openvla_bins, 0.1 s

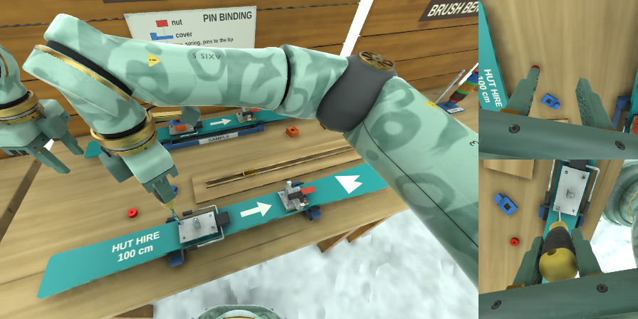R -143 53 335, 0 66 75, 70 54 -48, 33. L -391 -1 416, -1 66 75, -2 -75 66, 46. Base. Head 0 49. Camera 507, 0 -66 -75

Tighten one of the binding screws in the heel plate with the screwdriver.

128 128 128 128 98 94 0 128 128 128 128 128 128 107 128 128 128 128 128
